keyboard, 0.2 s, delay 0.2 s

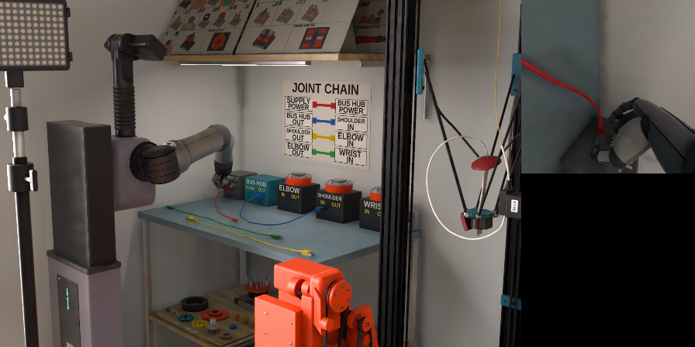R -133 498 2525, 47 74 49, -73 1 68, 13, tips 14 21 91, 14 58 92, 5 36 62, -8 34 55. Base. Camera 1401, 0 17 99, 100 0 0

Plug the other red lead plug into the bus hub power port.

> d1 r9 s38 k8 q7 j1
